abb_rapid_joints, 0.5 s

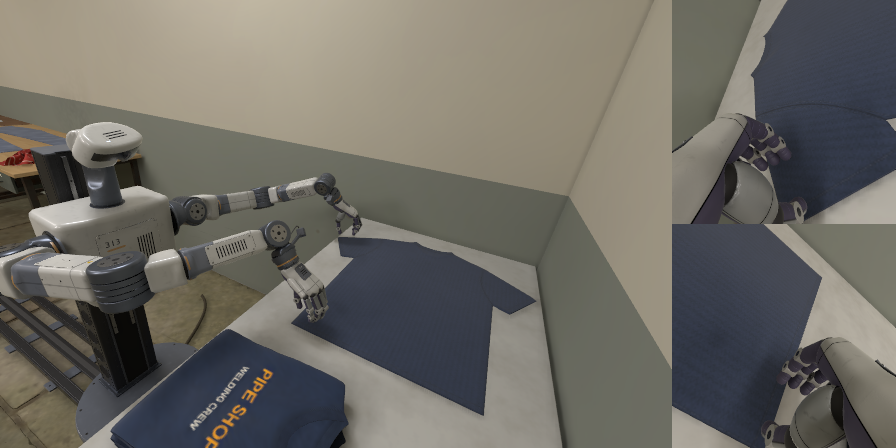R joints 101 -9 -91 61 -114 80 -109, 626 163 56, 0 0 -100, 100 4 0, 43, tips 15 20 124, 21 76 125, 4 80 125, -12 79 122, -28 81 109. L joints 12 82 11 88 63 -81 28, 487 645 54, 0 0 -100, -83 -55 0, 43, tips 15 -19 124, 21 -76 125, 4 -79 125, -12 -80 122, -27 -82 109. Torso joints 467. Base. Camera 972 -380 615, -42 80 -42, 86 50 8
T_ROB_R: MoveAbsJ [101.2,-9.3,-90.9,61.0,-113.8,79.5,-109.1], vmax, fine, tool0;
T_ROB_R: g_MoveTo 43.1;
T_ROB_R: Set_thumb [15.2,20.2,124.3];
T_ROB_R: Set_index [20.8,76.4,125.3];
T_ROB_R: Set_middle [4.2,80.2,125.4];
T_ROB_R: Set_ring [-12.2,79.2,121.7];
T_ROB_R: Set_little [-27.8,81.0,109.4];
T_ROB_L: MoveAbsJ [12.1,81.8,11.3,88.4,62.8,-80.6,28.0], vmax, fine, tool0;
T_ROB_L: g_MoveTo 43.3;
T_ROB_L: Set_thumb [15.4,-19.5,123.8];
T_ROB_L: Set_index [20.7,-76.3,124.9];
T_ROB_L: Set_middle [4.2,-79.4,124.8];
T_ROB_L: Set_ring [-12.2,-79.5,121.6];
T_ROB_L: Set_little [-27.3,-81.6,109.0];
Set_torso [466.5];
Set_base [0.0,0.0,0.0];

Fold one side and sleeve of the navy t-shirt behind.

T_ROB_R: MoveAbsJ [100.6,-9.6,-91.4,60.8,-114.2,79.0,-108.7], vmax, fine, tool0;
T_ROB_R: g_MoveTo 48.4;
T_ROB_R: Set_thumb [15.2,14.8,124.3];
T_ROB_R: Set_index [20.8,78.7,125.3];
T_ROB_R: Set_middle [4.2,78.8,125.3];
T_ROB_R: Set_ring [-12.3,79.4,121.6];
T_ROB_R: Set_little [-27.7,80.5,109.6];
T_ROB_L: MoveAbsJ [12.4,81.8,10.1,87.8,62.6,-79.7,28.4], vmax, fine, tool0;
T_ROB_L: g_MoveTo 47.4;
T_ROB_L: Set_thumb [15.4,-15.5,124.6];
T_ROB_L: Set_index [20.7,-78.1,125.9];
T_ROB_L: Set_middle [4.2,-78.0,125.8];
T_ROB_L: Set_little [-27.2,-80.7,109.0];
